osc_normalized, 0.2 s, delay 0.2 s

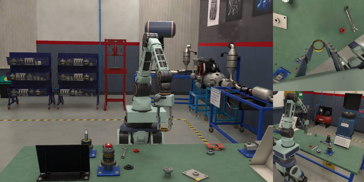R 448 81 179, 0 1 -100, -48 -88 -1, 50. Base. Camera 1978 -226 628, -98 9 -16, 9 100 2

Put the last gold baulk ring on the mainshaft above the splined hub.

[-0.034, -0.310, 0.014, 0.000, 0.000, 0.000, 0.40, 0.000, 0.000, 0.000]
